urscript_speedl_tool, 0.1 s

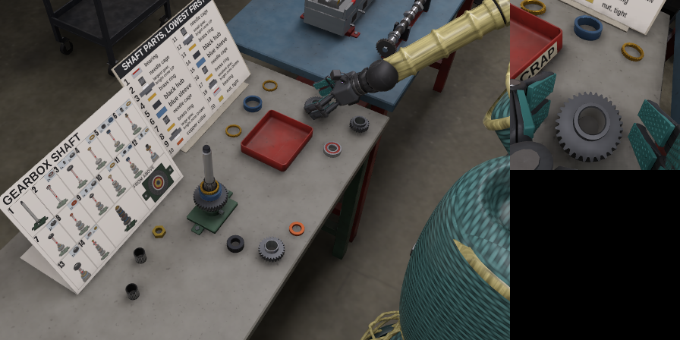R 183 1184 1246, -73 64 25, 32 0 95, 94. Base. Camera 1223, 0 77 64, 100 0 0

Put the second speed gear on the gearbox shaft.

speedl(in_tool([-0.005, 0.007, 0.004, 0.00, 0.00, 0.00]), a=5)
rq_move(118)
set_base([0.000, 0.000, 0.00])
